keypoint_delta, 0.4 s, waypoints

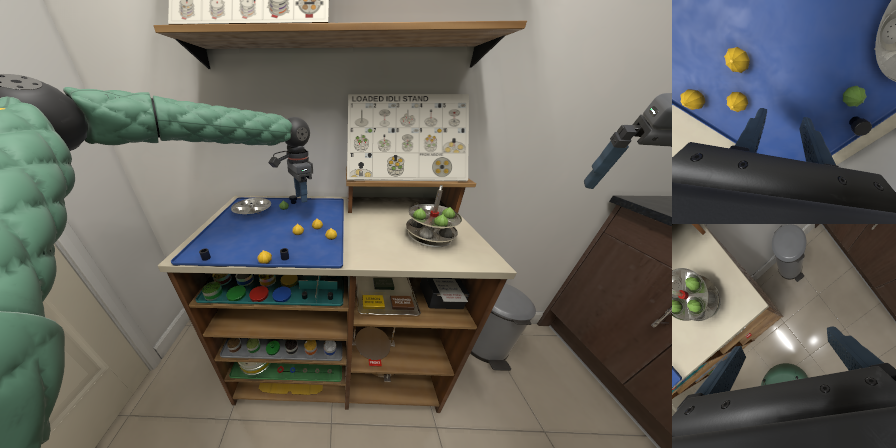R 469 117 322, 16 94 30, 88 0 -47, 110. L -123 303 735, 1 100 0, -46 0 89, 46. Base. Camera 398, 0 49 87, 100 0 0

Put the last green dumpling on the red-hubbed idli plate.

R500500501 L411529588495501499504501504 B500500500
